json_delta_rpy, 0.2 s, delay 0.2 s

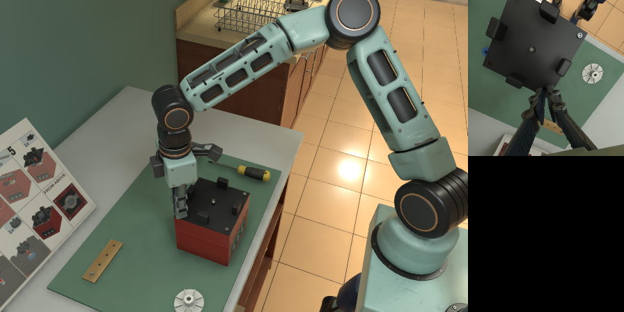R 522 66 163, 0 0 -100, -70 72 0, 8. Base. Camera 223 575 855, 24 -70 -67, -93 -36 5

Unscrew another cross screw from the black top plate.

{"arm": {"position": {"x": 0.0, "y": 0.0, "z": 0.5}, "rotation": {"roll": 0.0, "pitch": -0.1, "yaw": 25.6}, "grip": 0.00}}
